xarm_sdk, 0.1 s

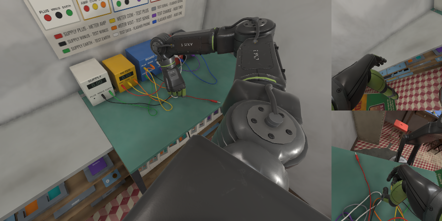R 348 -490 75, 10 -32 -94, -86 45 -25, 9, tips 17 30 107, 18 65 108, 6 43 74, -10 40 66, -21 39 60. L 332 326 258, 0 0 -100, -100 0 0, 96, tips 15 12 123, 21 -106 124, 4 -106 125, -13 -107 122, -28 -104 102. Base. Head -50 51. Camera 69 -59 572, 40 -48 -78, -77 -64 0
right.set_servo_cartesian([347.7, -489.8, 75.4, -165.3, -13.0, -121.3])
right.set_gripper_position(83)
right.move_thumb(17.4, 29.6, 106.6)
right.move_index(17.7, 64.6, 108.0)
right.move_middle(6.1, 43.4, 74.0)
right.move_ring(-10.1, 40.4, 66.0)
right.move_little(-21.1, 39.5, 59.5)
left.set_servo_cartesian([332.2, 326.0, 258.5, 179.8, -0.2, -90.0])
left.set_gripper_position(850)
left.move_thumb(15.0, 12.0, 123.1)
left.move_index(21.1, -105.7, 124.2)
left.move_middle(4.0, -106.2, 125.3)
left.move_ring(-12.5, -106.9, 121.5)
left.move_little(-28.1, -104.4, 102.2)
base.move(0.0, 0.0, 0.0)
head.move(-50.3, 51.4)

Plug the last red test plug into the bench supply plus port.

right.set_servo_cartesian([322.6, -515.1, 73.3, -168.7, -15.9, -132.5])
right.set_gripper_position(85)
right.move_thumb(17.5, 30.3, 106.7)
right.move_index(17.6, 64.6, 107.9)
right.move_middle(6.1, 43.8, 73.3)
right.move_ring(-10.1, 40.7, 65.9)
right.move_little(-20.9, 39.5, 59.7)
left.set_servo_cartesian([332.2, 325.9, 258.6, 179.8, -0.2, -90.0])
